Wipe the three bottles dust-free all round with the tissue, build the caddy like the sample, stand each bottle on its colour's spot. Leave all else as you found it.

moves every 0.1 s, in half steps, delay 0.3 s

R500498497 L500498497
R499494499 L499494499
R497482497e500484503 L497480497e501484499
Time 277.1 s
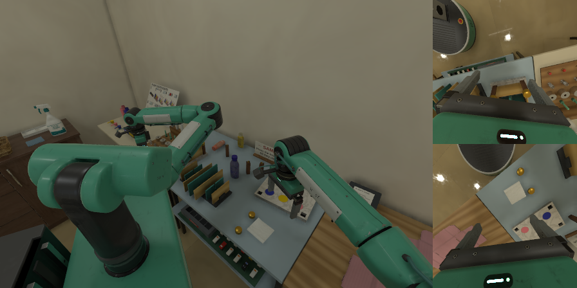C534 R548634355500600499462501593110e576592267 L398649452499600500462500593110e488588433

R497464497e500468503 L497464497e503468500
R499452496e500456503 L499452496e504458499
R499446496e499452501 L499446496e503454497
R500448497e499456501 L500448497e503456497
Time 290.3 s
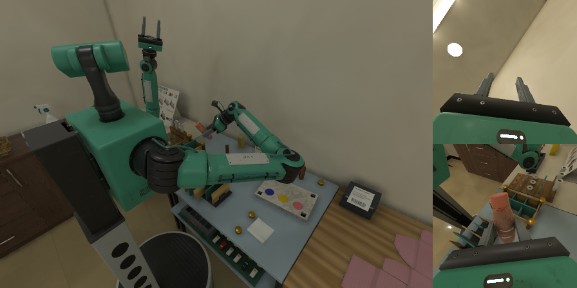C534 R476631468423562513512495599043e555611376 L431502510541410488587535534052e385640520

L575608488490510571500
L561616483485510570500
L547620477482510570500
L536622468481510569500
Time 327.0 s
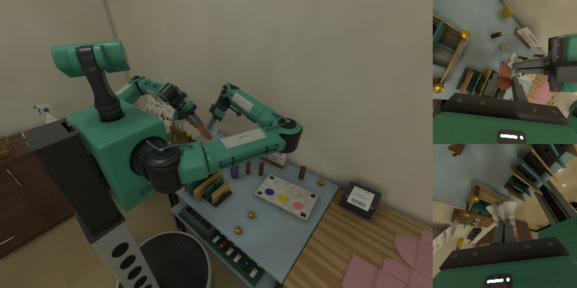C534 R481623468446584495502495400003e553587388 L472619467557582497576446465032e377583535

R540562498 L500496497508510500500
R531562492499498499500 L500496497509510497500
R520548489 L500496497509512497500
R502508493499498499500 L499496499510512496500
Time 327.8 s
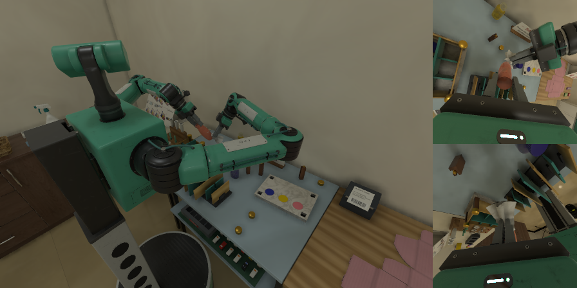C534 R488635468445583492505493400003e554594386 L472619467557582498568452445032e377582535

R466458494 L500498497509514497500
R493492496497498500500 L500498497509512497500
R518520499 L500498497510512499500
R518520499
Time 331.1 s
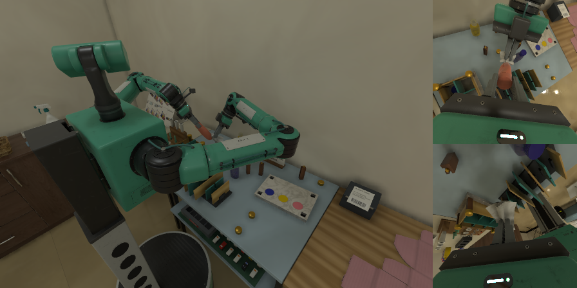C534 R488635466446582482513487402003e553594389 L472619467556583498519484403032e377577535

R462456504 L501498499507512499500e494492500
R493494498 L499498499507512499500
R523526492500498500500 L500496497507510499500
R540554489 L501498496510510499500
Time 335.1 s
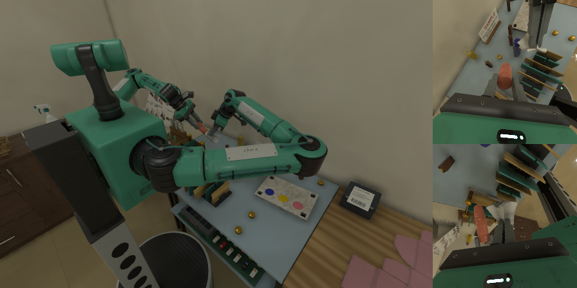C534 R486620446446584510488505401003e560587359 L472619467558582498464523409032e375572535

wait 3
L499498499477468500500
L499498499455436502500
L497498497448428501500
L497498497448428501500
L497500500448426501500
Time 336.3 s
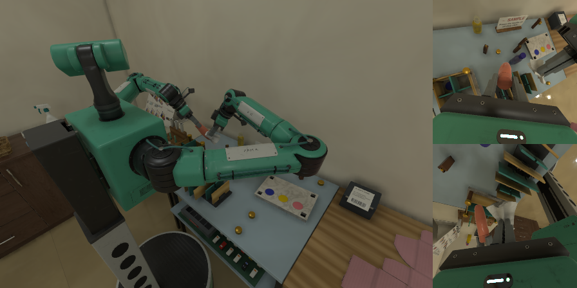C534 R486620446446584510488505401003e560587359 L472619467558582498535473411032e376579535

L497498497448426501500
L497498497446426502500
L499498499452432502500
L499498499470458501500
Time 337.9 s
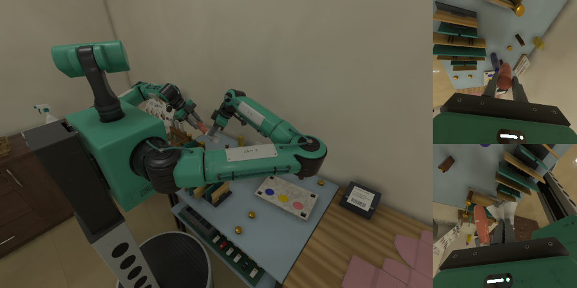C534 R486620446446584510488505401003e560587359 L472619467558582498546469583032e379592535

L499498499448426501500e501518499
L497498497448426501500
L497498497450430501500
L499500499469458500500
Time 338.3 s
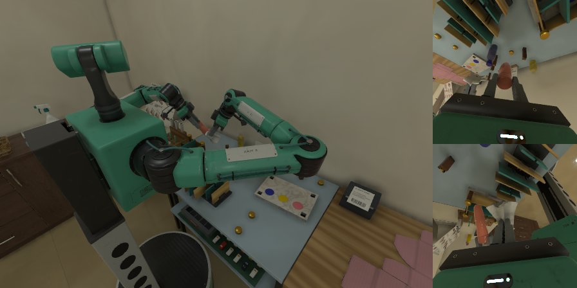C534 R486620446446584510488505401003e560587359 L472619467558582498492508599032e381598535

L499498499489486500500
hold
hold
R515502461 L515542504501500521500
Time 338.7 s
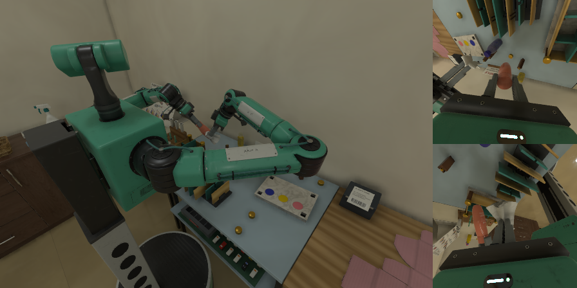C534 R486620446446584510488505401003e560587359 L472619467558582498455535582032e382602534

R534508423 L534586509501500541500
R544512407501500501500 L542600506502500548500
R542512406 L540596506503500550500
R538510410 L537594509502500548500
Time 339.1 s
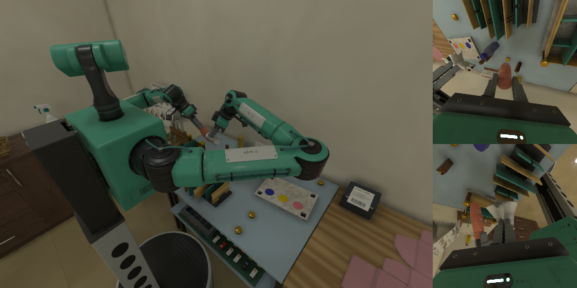C534 R488620440447584511488505401003e560587355 L474626468548588497451530582032e385603534

R537510414 L532594510501500544500
R537510414 L525592509502500534500
R537510411 L517586506502500523500e539526477
R537508411 L506560503501498510500
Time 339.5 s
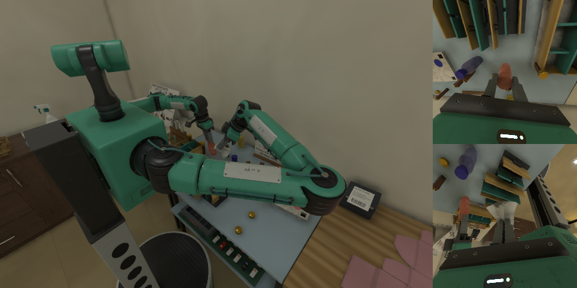C534 R498623420446583511488506401003e558590330 L483648470513599498444509582032e402607528

R538508413 L499534501500500503500
R538510413 L497512500
R538510413499500499500 L497502500
R538510413
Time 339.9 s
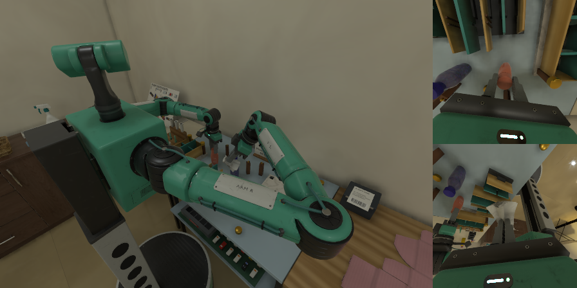C534 R507625401446583511488506401003e549590305 L486665471497600499443499582032e411613523

R537512414e439494428
R534516420e443498441
R529518433
R518512461
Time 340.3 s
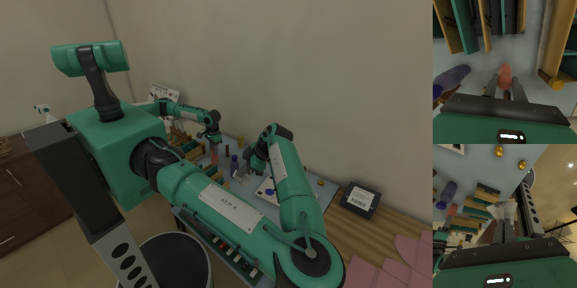C534 R516628381446583511488505401003e535588285 L486666471497600499443499582032e411614523

hold
hold
hold
hold
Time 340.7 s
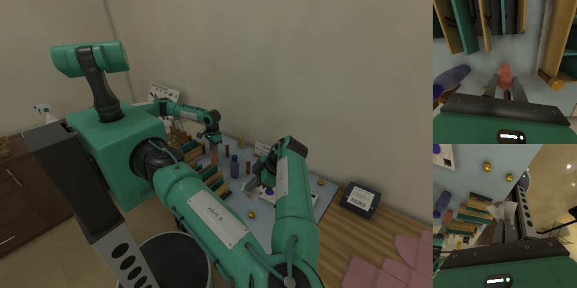C534 R522631369446583511488505401003e523587274 L486666470497600499443499582032e411614523

hold
hold
R496496501 L496498501
hold
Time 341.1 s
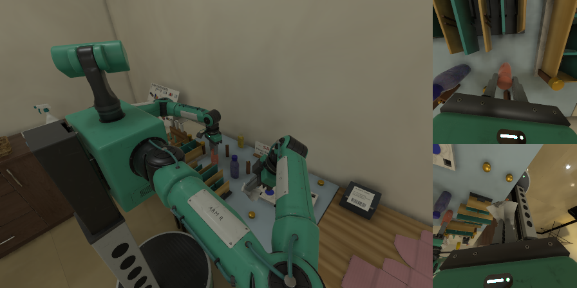C534 R522631370446583511488505401003e524587274 L486666471497600499443499582032e411614523

R496498501
hold
hold
L497500500
L497502500
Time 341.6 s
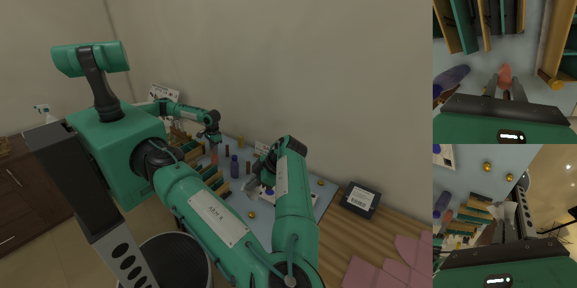C534 R522631370446583511488505401003e524587274 L486666471497600499443499582032e410614523

L497502500
hold
hold
L499500499
hold
hold
L496498499500500500521
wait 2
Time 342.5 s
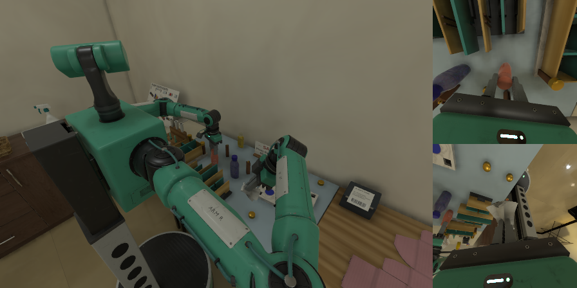C534 R522631370446583511488505401003e524587274 L486666471497600499443499582032e411614523

hold
L497492500
L499462499
L504432493
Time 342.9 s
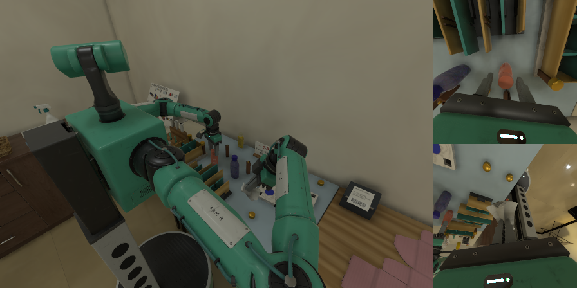C534 R522631370446583511488505401003e524587274 L486666470497600499443499582053e411614523

L529438472500500497500
L553462449500500497497
L567476437e580484453
L573480435501500499500e580482448
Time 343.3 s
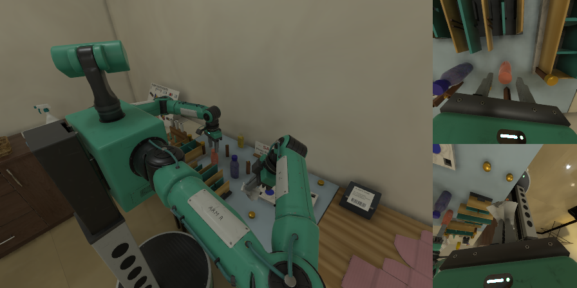C534 R522631370446583511488505401003e524587274 L487658470497600499443499582053e412611523

L572478436501500496500e576484443
L567480437e569486442
L552488450e553490451
L534496467501500496500
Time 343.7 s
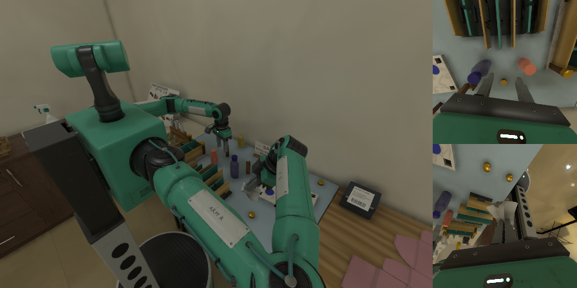C534 R522631370446583511488505401003e524587274 L501652457498600499443499582050e429607514

L516502485
L501504496
hold
L496498501500500500500
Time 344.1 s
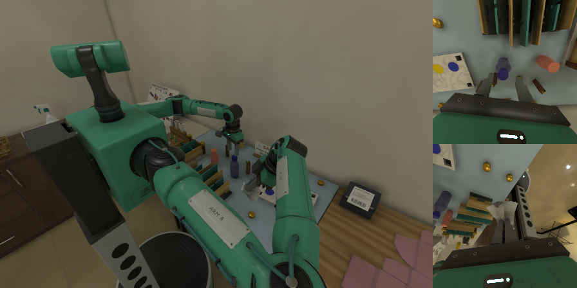C534 R522631370446583511488505401003e524587274 L514649447500600500443500582050e440604503

L497498500
hold
hold
hold
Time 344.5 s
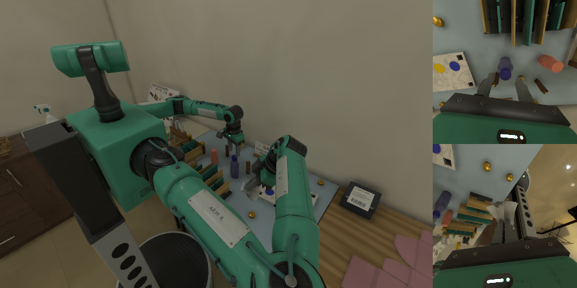C534 R522631370446583511488505401003e524587274 L514650446500600500443500582050e441605503

hold
L496498501
hold
hold
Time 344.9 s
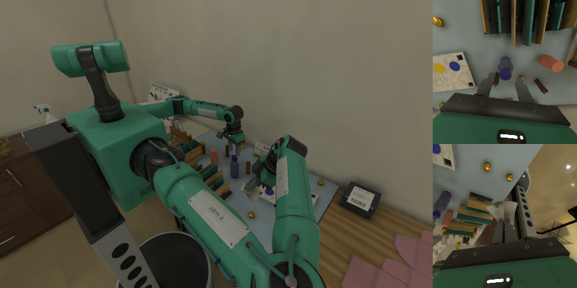C534 R522631370446583511488505401003e524587274 L514650446500600500443500582050e441605503

hold
hold
hold
hold
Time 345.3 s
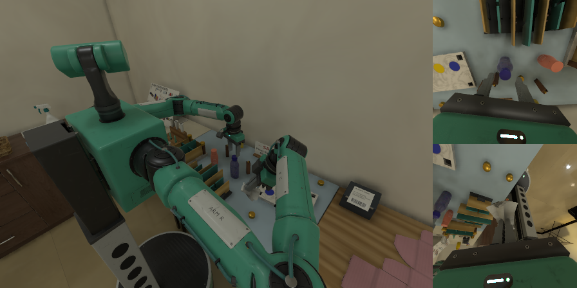C534 R522631370446583511488505401003e524587274 L514650446500600500443500582050e441605503

hold
hold
L499520501
L499540501
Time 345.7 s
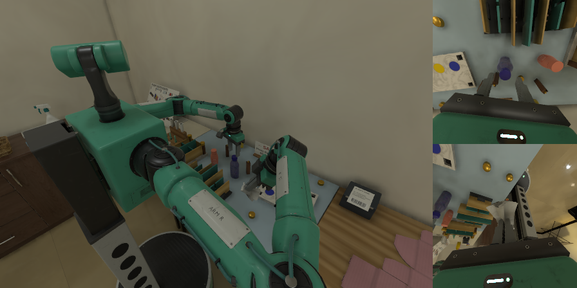C534 R522631370446583511488505401003e524587274 L514650446500600500443500582050e441605503

L497538503499500501500
L497524503
L497510500
L497502497
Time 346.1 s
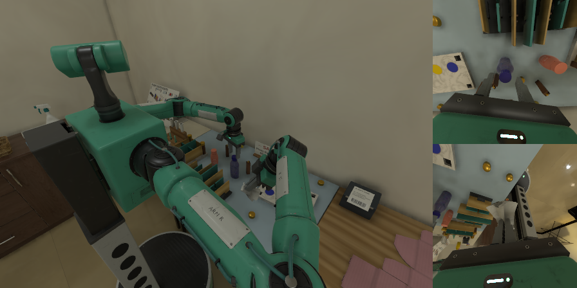C534 R522631370446583511488505401003e524587274 L514655446500600500443500582050e440607503

hold
L497500500500500500460
L497498500500500500460
L497498500500500500465
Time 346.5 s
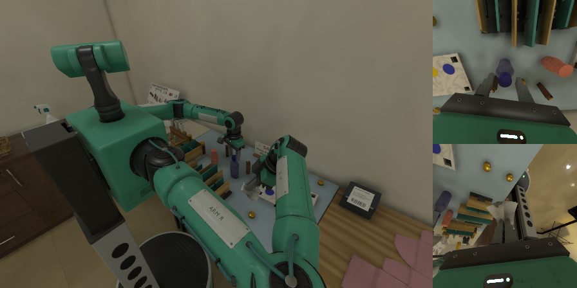C534 R522631370446583511488505401003e524587274 L514658446500600500443500582050e440609502

hold
hold
hold
R478490541 L484462507499486493500
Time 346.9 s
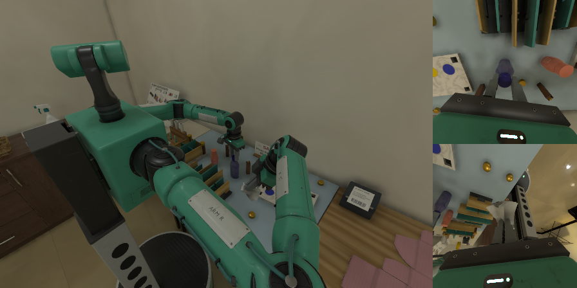C534 R522631370446583511488505401003e524587274 L514659446499600500443500582029e440609502

R459484581 L467428515499472487500
R450482595 L446424527496452479500e445482556
R450480595 L427434534491432470500e421498568
R452480594 L417438535485424467500e410508568
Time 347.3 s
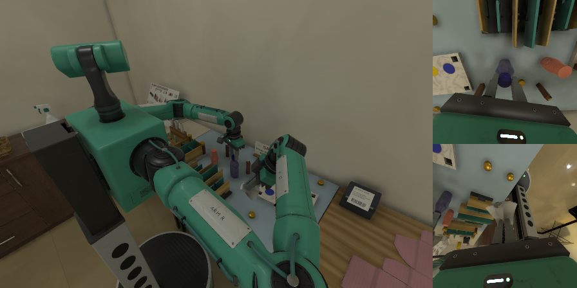C534 R520630373446583511488505401003e527588277 L513656447501600500440501580029e439609504

R453480593 L417440535481424469500
R455480591 L420440536475428471500
R453482593e556496613 L420440536471428470500
R452482594e546492617 L420440536468430470500
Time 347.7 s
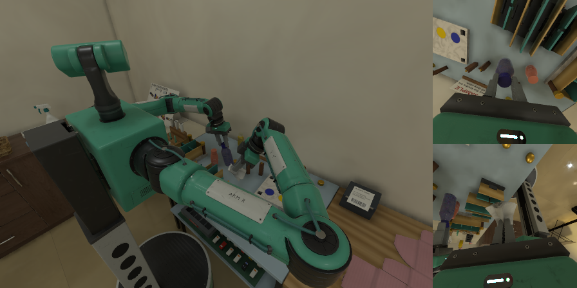C534 R510627394446584510488505401003e543590296 L499640454522598499412520544029e423607518

R452482594e538494619 L423442536467436471500
R453482593e529496619 L437454527469450477500
R455482591e521494619 L456468518476464484500
R456482590e512488616 L477480511487480490500
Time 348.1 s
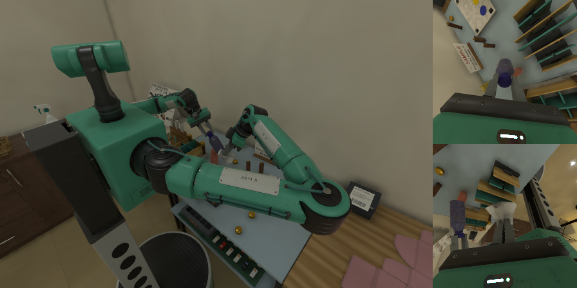C534 R500623415446584510488505401003e555589321 L482627462545589498411544486029e401612528

R458484583 L490490504496492496500
R469492560 L496496499499498499500
R481500535
R490504513
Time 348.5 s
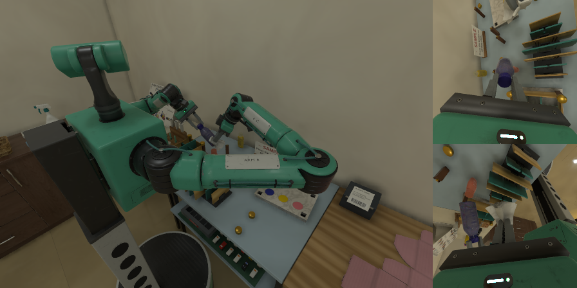C534 R490619436446584510488504401003e560587347 L472620467557582497426550454029e387615531

R497504500
hold
hold
hold
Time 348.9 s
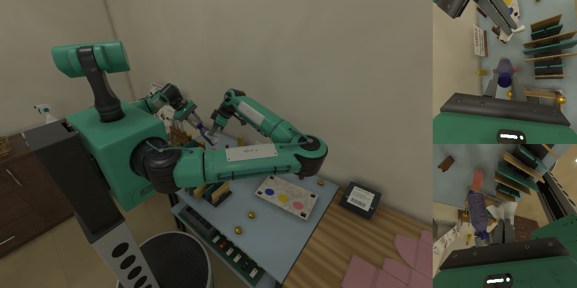C534 R485619445446584511488505401003e560586359 L472620467557582497427549453029e387615531

hold
hold
hold
L500498497
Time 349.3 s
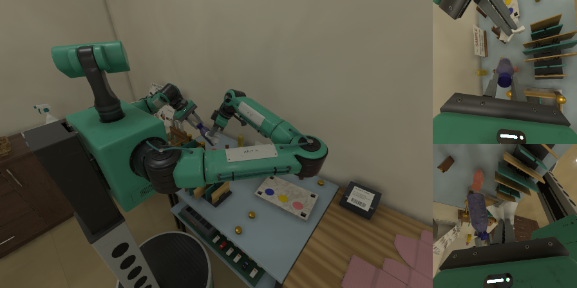C534 R486620445446584511488505401003e560587358 L472620467557582497427549453029e387615531

hold
hold
hold
R498510535516520499500 L496496501
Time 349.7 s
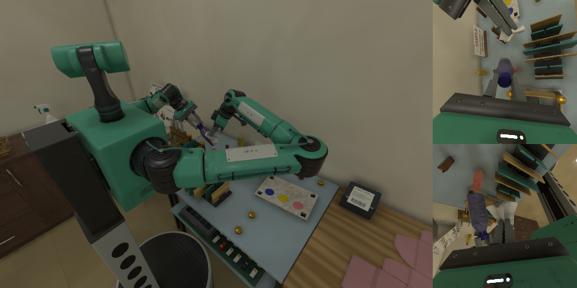C534 R486620445446584511488505401003e560587358 L472620467557582497427549453029e387615531

R499520574530542499500 L494496503
R496518579533544499500
R488512571527538499500
R468500550517524500500
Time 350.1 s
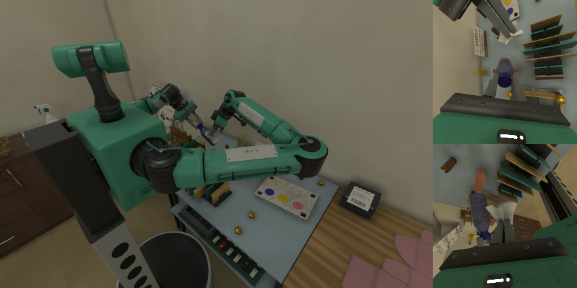C534 R486621448448583518482509402003e560587358 L472619467557582497427549453029e387615531

R457494528508508500500
R481508512 L496496499503504497500
R516532502500500500500 L497496497506508497500
R541562499 L501496496507510499500
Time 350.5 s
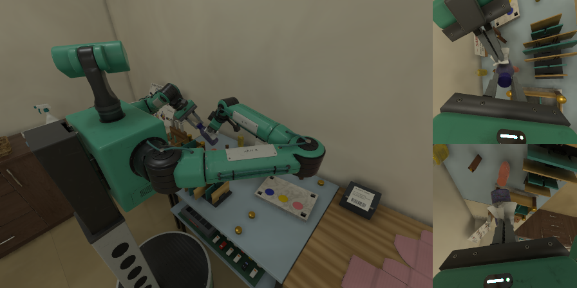C534 R483623463456578545457527414003e560589362 L472619467557582497427549453029e386615531

R552586502e502542470 L503494494506510497500
R551586504499498499500 L501494496504510496500
R540564503499498499500 L500494497504512496500
R504512501497498500500 L497496497507512496500
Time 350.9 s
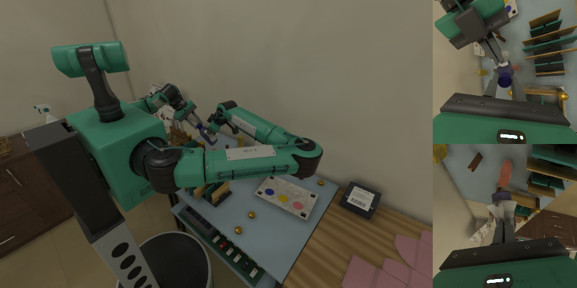C534 R484630465456577547457528414003e560593361 L471620467556583498425551458029e386614531

R470458501 L497496497507510496500
R449422499 L497496497504510496500
R441412496500498500500 L499496499504512496500
R443428499e498460538 L500496497506512497500
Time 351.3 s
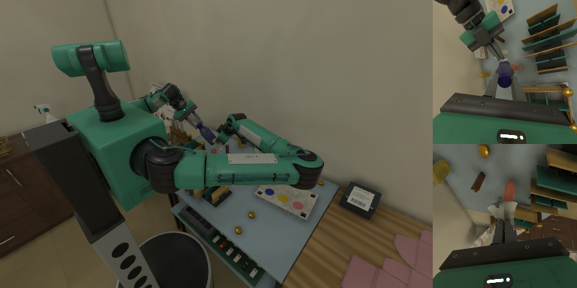C534 R492642466455577545458526413003e560598358 L472620467556583498422553467029e386613532

R458454502499498501500 L501496496506512497500
R490492501499496501500 L501498496507512496500
R523526498 L500498497507512496500
R547560499 L501496496506510497500
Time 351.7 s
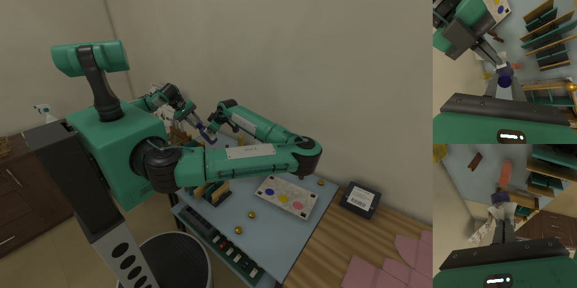C534 R481625465456578545459526413003e559589365 L471619467556583498420554475029e385612532

R555582502499500499500 L501494496506510497500
R551582504499498499500 L501494496506512497500
R538564502499498499500 L500494497507512496500
R504512499 L499494496507512496500
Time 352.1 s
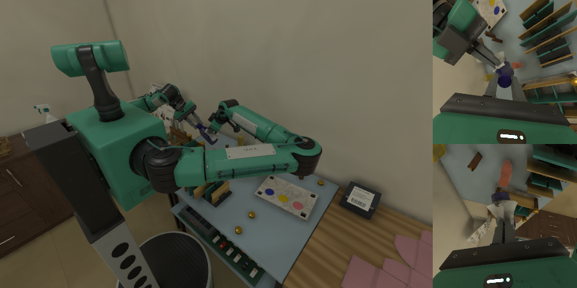C534 R485630466454578543460526412003e560592363 L471620467557582498418556485029e385612532

R470458498499498499500 L499496496507514496500
R448422498e499454534 L497496497507514496500
R439412498499498501500 L497496497504512496500
R442430498499498501500 L500496497504512496500
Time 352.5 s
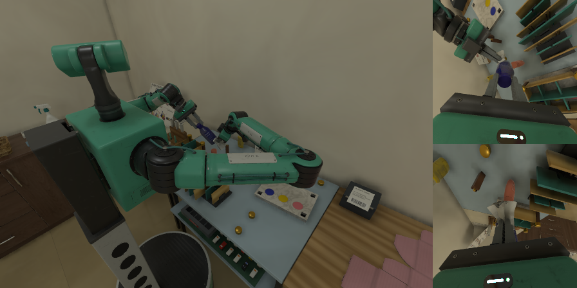C534 R493641466454578542461525411003e559598359 L472620467556583499417556494029e385610532

R453456498499498501500 L503496497507514496500
R489492500499498501500 L504496496507514496500
R520518500499496501500 L501496496507512496500
R521518499
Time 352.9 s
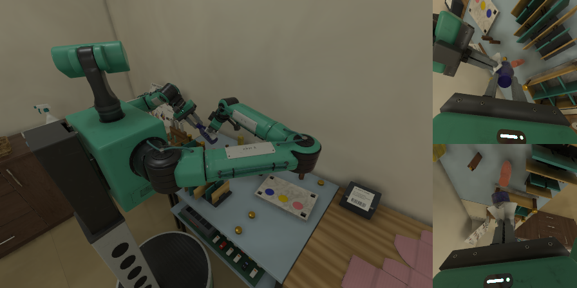C534 R482625466454579541462524411003e559589366 L471620467556583498417556505029e385610533

R507508499
L499492496500502497500
hold
L500494497
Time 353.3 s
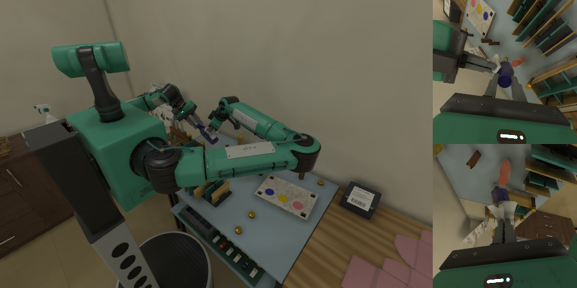C534 R483625466453579539464523410003e559590366 L472620467557582498418556514029e384609533

R499502499
R503508500
R524540505 L500494497504506496500
R548574509499500499500 L501494496507512496500
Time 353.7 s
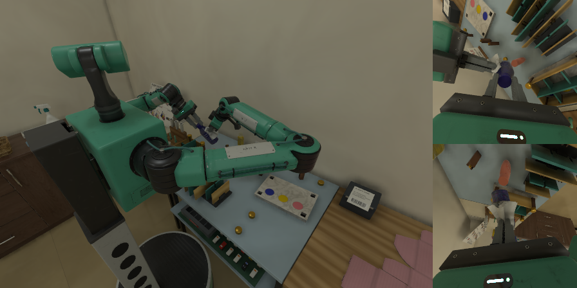C534 R483625466453579539464523410003e559590366 L471620467556583498418556514029e385609533

R554582509499498499500 L503494494507514496500
R541564505 L501494496507514496500
R504512499497498500500 L500492497507514493500
R469458494 L499494496507514493500
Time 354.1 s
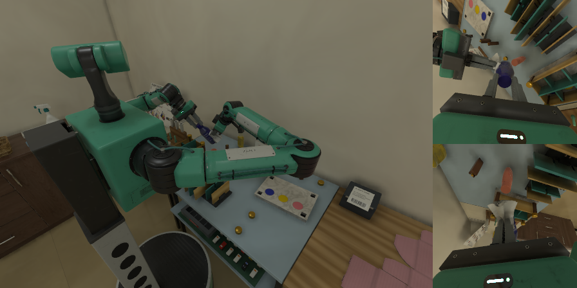C534 R489633467453579539464523410003e559594363 L471620467556583498419555519029e385609533

R445424492 L499494496509514494500e493494501
R435416490500498500500 L500496497509516494500
R438432493499496501500 L503496497509516494500
R451458498499496501500 L503496497507514496500
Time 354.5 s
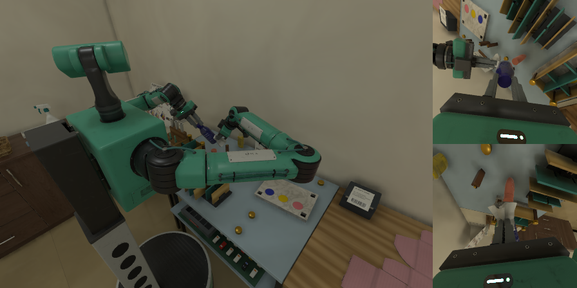C534 R492637467452580537465521409003e559596363 L471620467556583499421554530029e384607533

R487492498499496501500 L503494497507514496500
R525524498 L501494496509516494500
R550558499499498501500e502532479 L501494496510516496500
R558582502497498500500e502538479 L501492496510514496500
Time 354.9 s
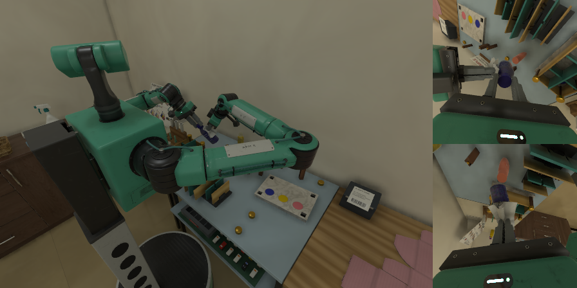C534 R481622466452580536467521408003e559588369 L471620467556583498425552542029e384606533

R555584502 L501494496509514494500
R541566502499498499500 L501494496509516494500
R504512499 L500492497509516494500
R466460494499498499500 L499494496509516494500
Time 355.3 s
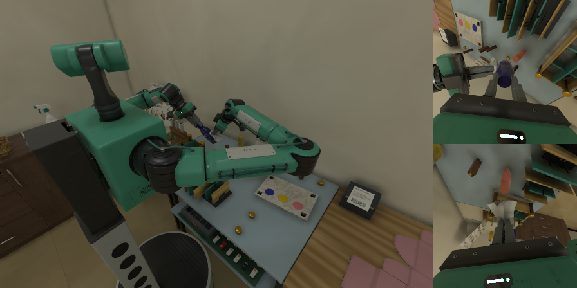C534 R490633466451580534468520407003e559594365 L471620467556583498430548553029e383605534

R441426493 L499494496509518494500
R434416495497496500500 L500496497509518494500
R436434498 L501496499509516494500
R449460499 L503496497509514494500
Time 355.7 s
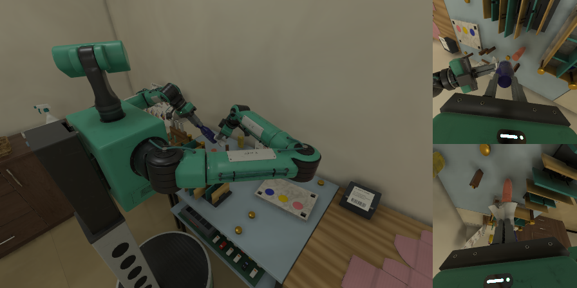C534 R492636466451581532469519407003e559595364 L472620467556583499437543564029e383603534

R486494497499498501500 L503494497509516494500
R524524493499496501500 L501494496510516496500
R551558495 L501494496510516496500
R559580498497498500500 L503494494510516496500
